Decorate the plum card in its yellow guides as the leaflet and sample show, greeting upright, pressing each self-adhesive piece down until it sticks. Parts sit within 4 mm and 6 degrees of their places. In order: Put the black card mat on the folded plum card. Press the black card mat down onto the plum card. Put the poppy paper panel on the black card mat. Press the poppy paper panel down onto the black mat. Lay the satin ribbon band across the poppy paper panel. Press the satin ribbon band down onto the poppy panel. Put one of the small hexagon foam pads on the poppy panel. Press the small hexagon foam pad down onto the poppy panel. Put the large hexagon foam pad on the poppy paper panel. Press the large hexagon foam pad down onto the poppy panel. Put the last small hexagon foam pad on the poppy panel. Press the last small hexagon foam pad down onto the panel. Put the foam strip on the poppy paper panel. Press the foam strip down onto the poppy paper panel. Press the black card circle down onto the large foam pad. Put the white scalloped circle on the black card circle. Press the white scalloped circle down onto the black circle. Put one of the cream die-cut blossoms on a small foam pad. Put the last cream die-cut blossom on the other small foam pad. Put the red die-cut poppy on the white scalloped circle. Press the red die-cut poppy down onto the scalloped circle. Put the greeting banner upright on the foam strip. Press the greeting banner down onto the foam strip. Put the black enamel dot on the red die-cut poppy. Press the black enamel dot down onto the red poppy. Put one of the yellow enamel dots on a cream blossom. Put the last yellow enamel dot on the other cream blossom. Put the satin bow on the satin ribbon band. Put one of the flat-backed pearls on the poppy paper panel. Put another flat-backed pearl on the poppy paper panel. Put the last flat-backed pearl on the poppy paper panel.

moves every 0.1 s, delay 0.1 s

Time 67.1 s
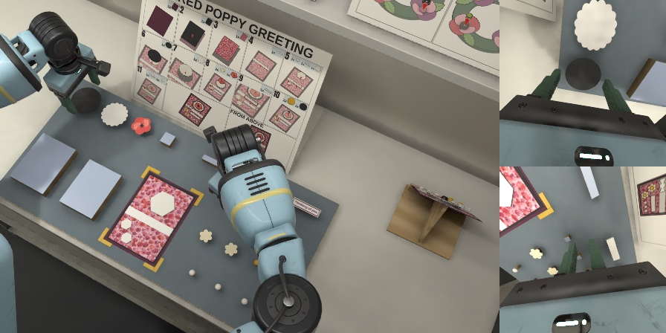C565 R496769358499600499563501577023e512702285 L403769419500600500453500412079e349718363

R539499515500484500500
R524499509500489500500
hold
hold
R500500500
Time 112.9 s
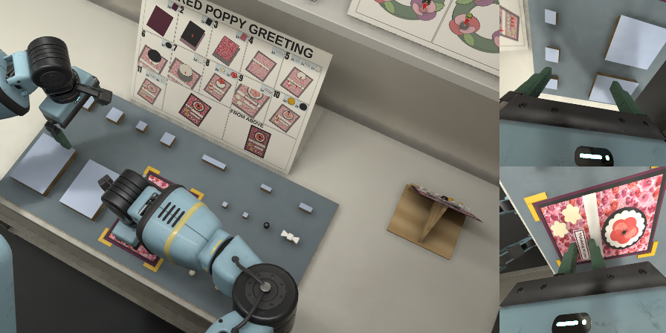C565 R448776338500600500548501588023e505708289 L409757394500600500453500412110e340716364

R500499500
R500494500
R500490500
R500492500
R500496500
hold
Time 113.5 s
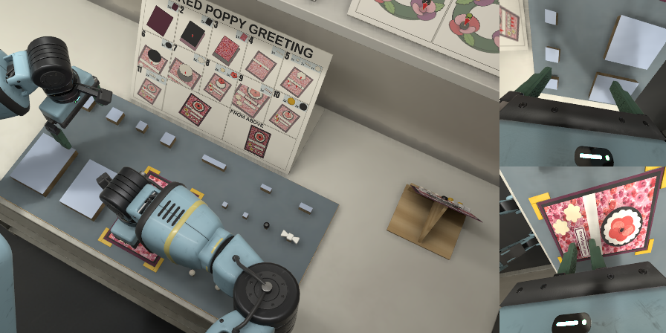C565 R448773338500600500548500588023e505707290 L409757394500600500453500412110e340716364

hold
R500500500500500500477
hold
hold
hold
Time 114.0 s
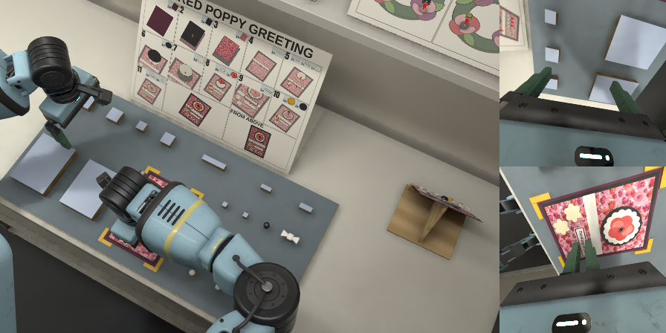C565 R448773338500600500548501588004e505707290 L409757394500600500453500412110e340716364

hold
R500503500
R500507500
R500509500
R500507500
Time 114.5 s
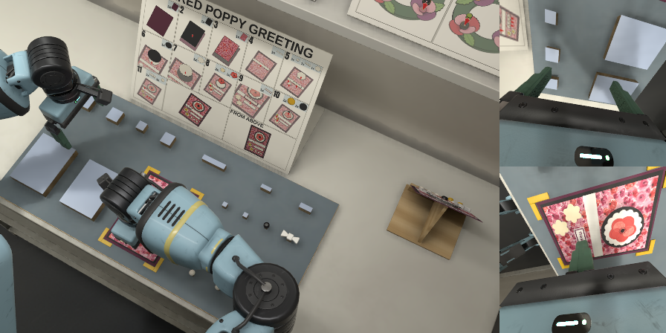C565 R448775338500600500548501588000e505708290 L409757394500600500453500412110e340716364

R500504500
hold
hold
hold
R500494500e502493501
R503485500
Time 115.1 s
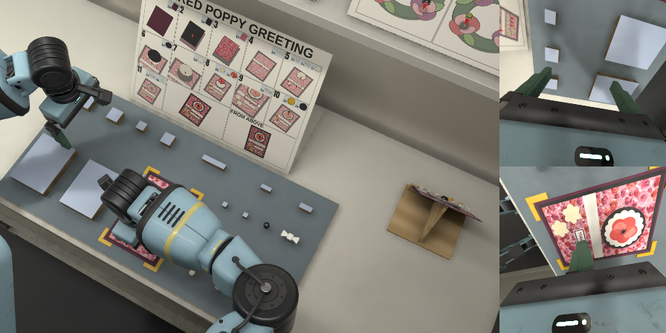C565 R448775338500600500548501588000e505708289 L409757394500600500453500412110e340716364

R520483502
R538488502500500500522
R547493503
R547498503
R546500503
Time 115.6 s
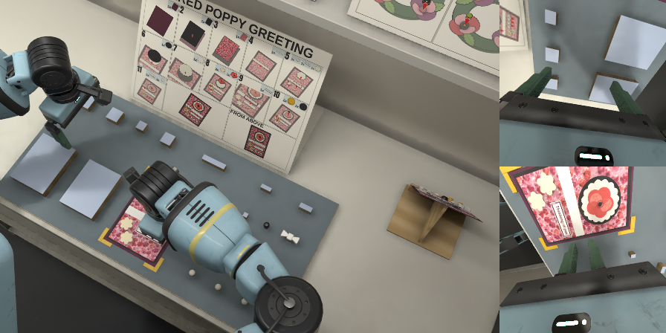C565 R464769339499600500548500588022e512703284 L409757394500600500453500412110e340717364

R547500503
R548500503e515494483
R547501503e512494485
R547500503
R546500503
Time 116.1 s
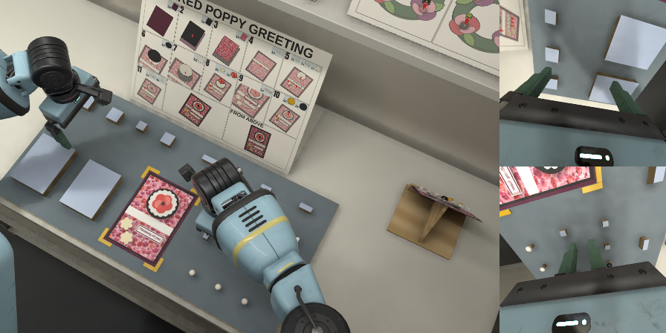C565 R489769341499600500547500588022e521701274 L409757394500600500453500412110e340717364

R547500503
R545499503
R527499502
R509501500
R500500500
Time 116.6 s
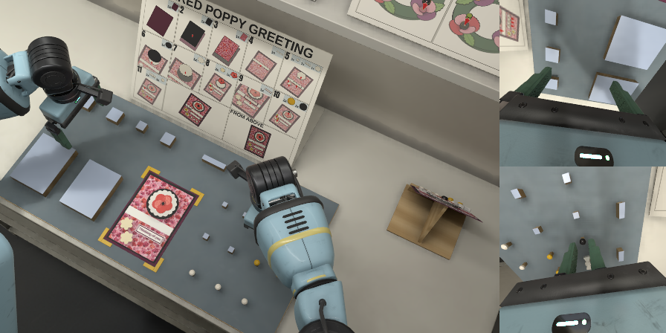C565 R509769342499600500547500588022e525701269 L409757394500600500453500412110e340716364

hold
R500501500
R500507500
R499512500
R499510500
